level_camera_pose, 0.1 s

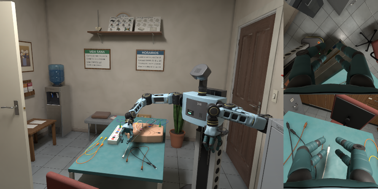R -105 577 1218, -12 59 -80, -98 -20 -1, 23, tips 18 -20 131, 19 20 131, -19 20 131, -19 -19 131. L 412 486 953, 6 100 -8, -81 1 -59, 23, tips 19 20 131, 19 -20 131, -19 -20 131, -19 20 131. Base. Camera 693, 0 19 98, 100 -2 0
R474644554488559420402480499023t500500500i500500500m500500500r500500500 L603622488506600492419501441023t500500500i500500500m500500500r500500500 B500500500

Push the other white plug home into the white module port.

R471653552488554417401497513023
